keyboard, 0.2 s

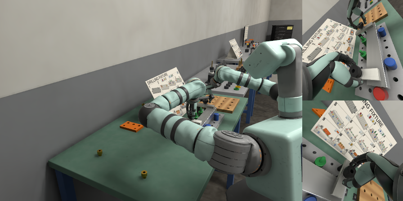R 309 467 1237, 1 100 0, -75 1 67, 42, tips 12 12 104, 20 66 105, 5 67 106. L 187 468 1031, 1 100 -1, 15 -1 -99, 42, tips 13 -12 105, 20 -67 106, 6 -67 106. Base. Camera 589, -1 34 94, 100 4 0

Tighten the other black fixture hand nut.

R> d1 w1 q25 L> w1 q25 x1
